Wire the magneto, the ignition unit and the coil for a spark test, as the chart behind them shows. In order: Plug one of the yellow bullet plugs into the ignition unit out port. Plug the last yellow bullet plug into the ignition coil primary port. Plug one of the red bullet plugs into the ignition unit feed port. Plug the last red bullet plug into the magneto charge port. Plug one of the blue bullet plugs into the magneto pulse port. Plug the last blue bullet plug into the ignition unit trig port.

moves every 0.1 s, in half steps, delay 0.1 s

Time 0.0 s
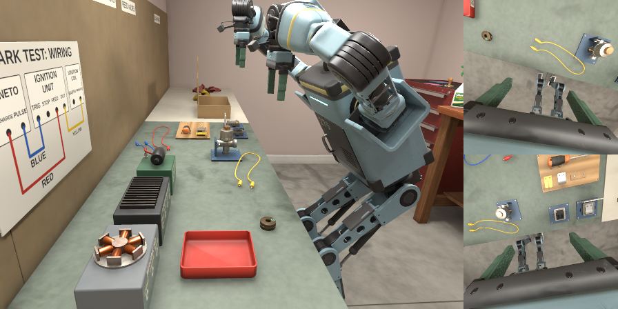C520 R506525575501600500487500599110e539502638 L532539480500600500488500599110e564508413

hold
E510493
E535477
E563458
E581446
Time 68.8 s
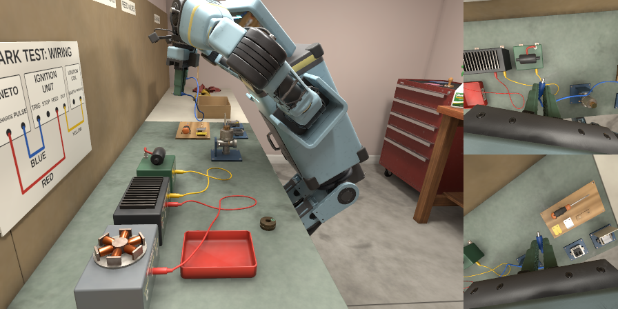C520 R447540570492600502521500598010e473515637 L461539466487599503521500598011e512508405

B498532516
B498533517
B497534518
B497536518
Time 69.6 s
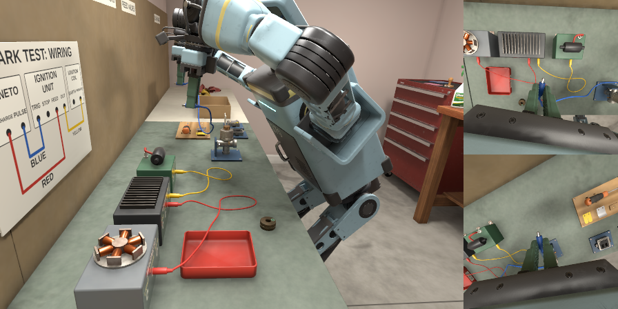C520 R451540526492600501510500600010e470515595 L477539424487599501510500599011e535508370

B497538519
B497538519
B498537519
B498536518
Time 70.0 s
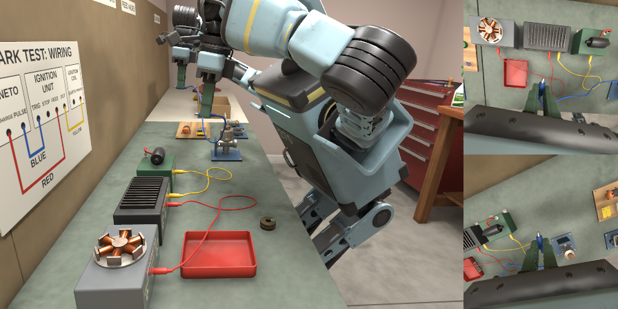C520 R456540503492600501504500600010e470515573 L487539403487599500504500600011e548508352

B498535517
B498534517
B498532517
B498530515
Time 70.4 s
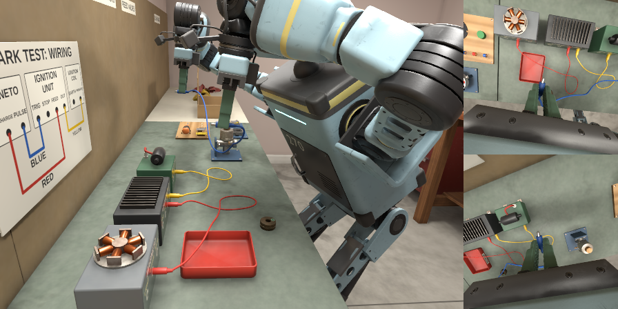C520 R461540482492600500499500600010e471515553 L498539384487599500499500600011e561508336

B498528514
B498526513
B498524512
B499521510
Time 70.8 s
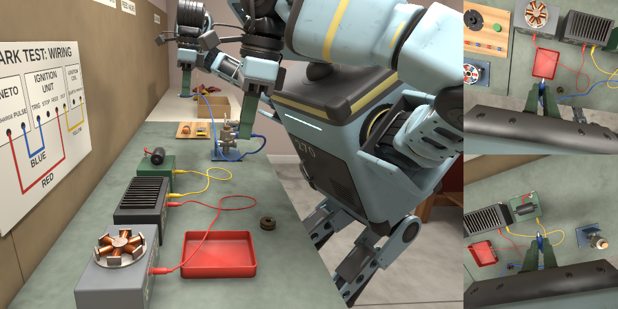C520 R465540467492600500494500600010e473515538 L506539370487599499495500600011e572508325

B499517509
B499514508
B499512506
B500509504
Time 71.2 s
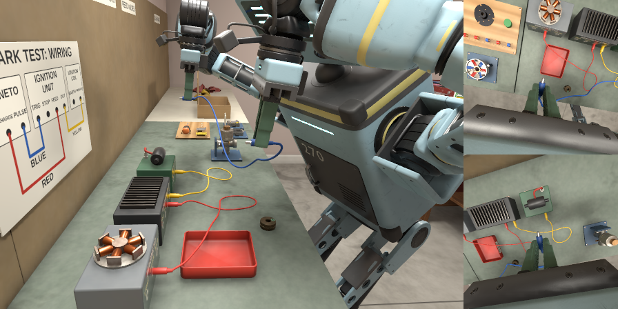C520 R468540458492600500492500600010e474515529 L512539362487599499493500600011e578508318

B500506503
hold
hold
hold
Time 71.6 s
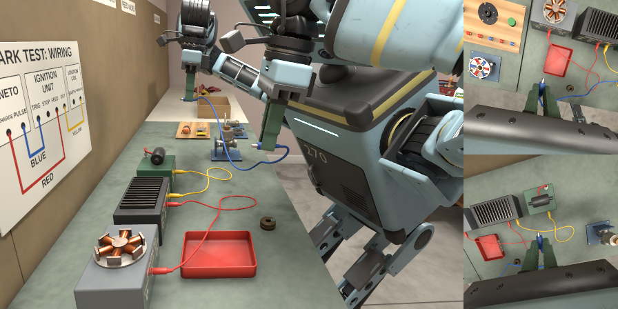C520 R469540456492600500492500600010e474515527 L513539360487599499492500600011e579508317

hold
hold
hold
hold
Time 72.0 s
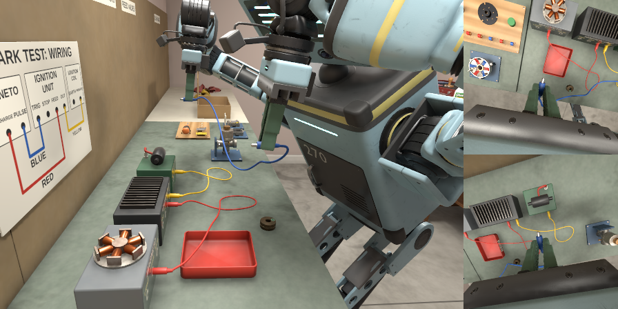C520 R469540456492600500492500600010e474515527 L513539360487599499492500600011e579508317

R502508496 L494510502
R507518490 L486522505
R516534481 L477542509
R523548474 L465560513
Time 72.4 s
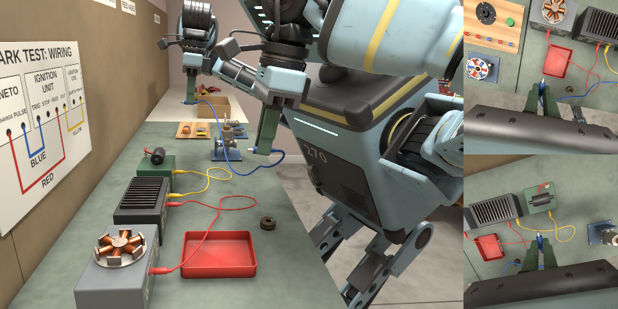C520 R471544454492600500492499600010e473516526 L510544362487599499492500600011e577510317

R527564466 L455578516
R532576459 L450588519500500503500e459524505
R534580455 L448594521e454528509
R535578457 L447594522e451532511
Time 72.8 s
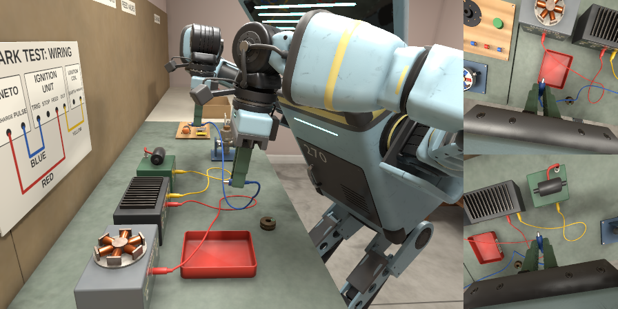C520 R478560445492600500492499600010e470521519 L499562366486599499492500600011e567516318

R532570462e488518467 L445594520e448538513
R525556470497500500500 L444592518500500503500e449540515
R517538480 L443592517e450536519
R509522489 L442588515
